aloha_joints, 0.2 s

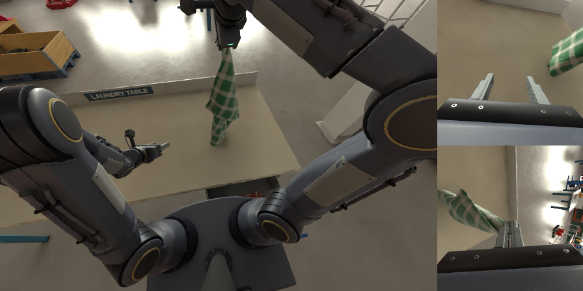R joints -38 12 -3 73 -40 68 -58, 530 -118 1370, 70 0 -71, 71 2 70, 4. L joints -39 31 -59 136 -61 -43 44, 453 177 1002, 69 -37 -63, -31 -93 21, 62. Torso joints 569. Base. Head -12 57. Camera 40 -14 1569, 53 -11 -84, -20 -98 0
[-0.678, 0.538, -1.023, 2.369, -1.068, -0.748, 0.771, 0.56, -0.656, 0.210, -0.056, 1.278, -0.694, 1.179, -1.020, 0.03, 0.569, 0.000, 0.000, 0.000, -0.202, 1.002]

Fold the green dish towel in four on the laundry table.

[-0.613, 0.578, -1.019, 2.378, -1.111, -0.909, 0.654, 0.56, -0.690, 0.191, -0.044, 1.231, -0.733, 1.205, -1.014, 0.05, 0.569, 0.000, 0.000, 0.000, -0.202, 1.002]
